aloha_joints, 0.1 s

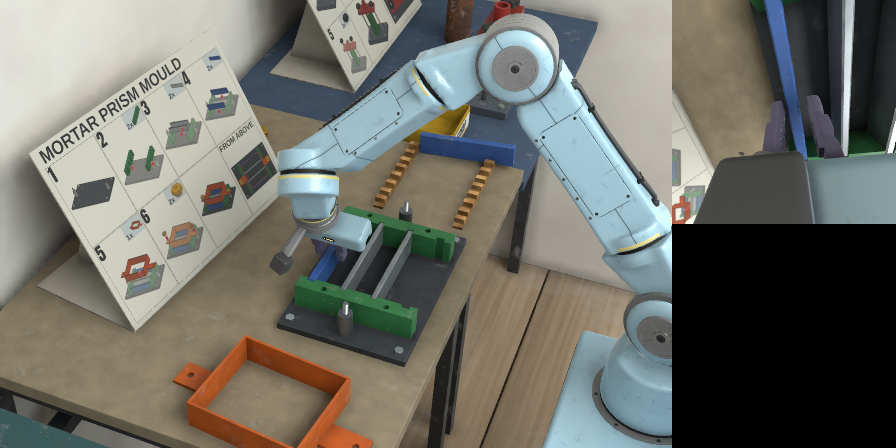R joints 11 37 25 100 -60 67 108, 578 -7 856, 1 -33 -94, -100 -1 -1, 24. Torso joints 413. Camera 102 1130 1893, 29 -72 -63, -92 -39 2
[0.192, 0.642, 0.436, 1.745, -1.039, 1.165, 1.881, 0.33, 0.413]

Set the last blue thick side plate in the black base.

[0.212, 0.601, 0.476, 1.724, -1.041, 1.232, 1.809, 0.33, 0.413]
